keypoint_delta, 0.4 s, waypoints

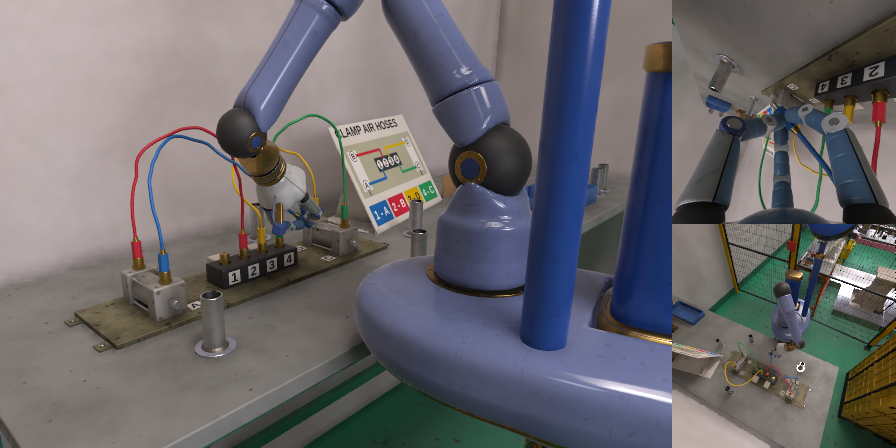R -61 277 962, 31 70 64, -85 -9 52, 4, tips 0 -6 141, 12 2 144, -11 2 144. Base. Camera 428, 0 29 96, 100 1 0

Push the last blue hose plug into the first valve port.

R488491474431508518444494514t500503499i485496492m515496492 B500500500
